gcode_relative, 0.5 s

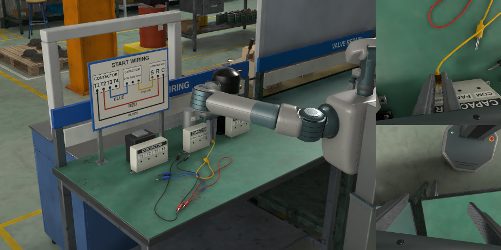R 342 -279 256, 0 0 -100, 0 100 0, 128. L 657 351 60, 1 0 -100, -27 96 0, 14. Base. Camera -1347 1407 1066, 84 -39 -38, -42 -91 0

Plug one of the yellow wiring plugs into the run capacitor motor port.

T1 G91 G1 X-0.4 Y-0.4 Z0.0
T2 G91 G1 X17.6 Y5.2 Z0.4 A0.4 B-1.6 C0.0 S0.0
M100 (base) -0.4 0.0 0.0
